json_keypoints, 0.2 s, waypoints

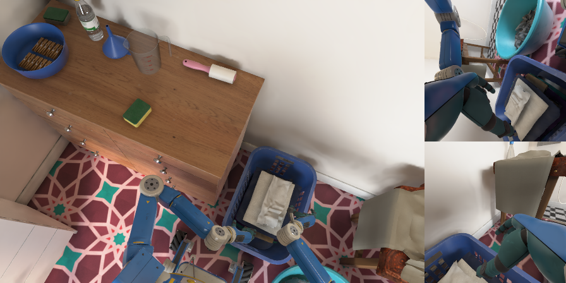R 606 -299 441, 61 21 -76, 27 -96 -5, 55, tips 15 -1 125, 16 94 125, 6 44 75. L 417 -79 472, 59 3 -81, -1 100 3, 55, tips 15 1 125, 15 -94 125, 7 -44 74. Base. Camera 244 28 1791, 34 13 -93, 41 -91 2
{"right": {"points": [532.2, -324.3, 532.4, 595.4, -263.1, 442.7, 615.8, -334.8, 439.1], "thumb": [15.1, -0.8, 124.6], "index": [15.5, 94.2, 125.2], "middle": [6.3, 43.5, 74.5]}, "left": {"points": [345.9, -81.8, 568.9, 416.7, -41.0, 473.3, 417.4, -116.2, 471.2], "thumb": [14.8, 1.2, 124.8], "index": [15.2, -94.1, 125.4], "middle": [6.6, -44.0, 74.2]}, "base": [0.0, 0.0, 0.000]}

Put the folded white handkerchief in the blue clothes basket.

{"right": {"points": [504.4, -337.7, 569.9, 567.6, -276.8, 479.9, 588.2, -348.4, 476.8], "thumb": [15.2, -0.7, 124.7], "index": [15.5, 94.4, 125.2], "middle": [6.2, 43.1, 73.1]}, "left": {"points": [339.3, -59.8, 596.9, 409.8, -17.4, 501.8, 413.7, -92.4, 500.9], "thumb": [14.8, 1.1, 124.8], "index": [15.2, -94.3, 125.4], "middle": [6.6, -43.9, 74.3]}, "base": [-0.1, -0.3, 0.000]}
